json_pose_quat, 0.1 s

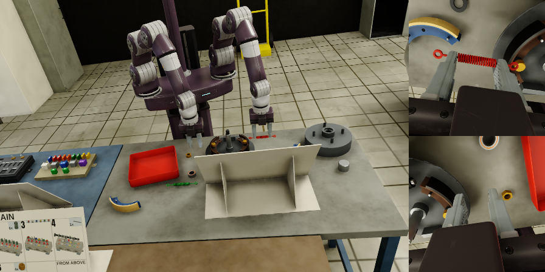R 371 -47 998, -8 3 -100, -30 -95 0, 32. L 414 239 990, -6 1 -100, -29 -96 1, 53. Base. Camera 1500 -162 1773, -83 12 -55, 23 96 -15
{"right": {"position": [0.371, -0.047, 0.998], "rotation": [0.007, -0.987, 0.154, 0.044], "gripper": 0.032}, "left": {"position": [0.414, 0.239, 0.990], "rotation": [0.000, -0.989, 0.148, 0.031], "gripper": 0.053}, "base": [0.000, 0.000, 0.000]}

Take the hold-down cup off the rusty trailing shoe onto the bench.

{"right": {"position": [0.354, -0.007, 1.024], "rotation": [0.002, -0.988, 0.154, 0.027]}, "left": {"position": [0.388, 0.281, 0.970], "rotation": [0.008, -0.987, 0.147, 0.067], "gripper": 0.043}}
